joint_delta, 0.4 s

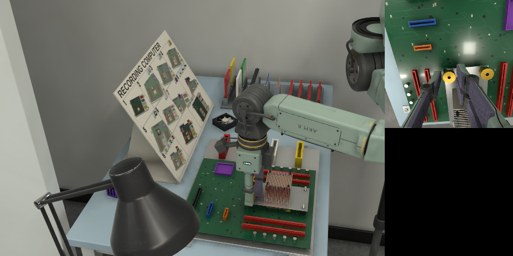R joints -111 91 86 128 87 93 -12, 485 274 61, 0 1 -100, -10 -100 -1, 27. Torso joints 621. Base. Camera 359 1136 809, 24 -81 -54, -97 -26 -5

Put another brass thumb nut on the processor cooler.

R503531444491442526500500 B500500500
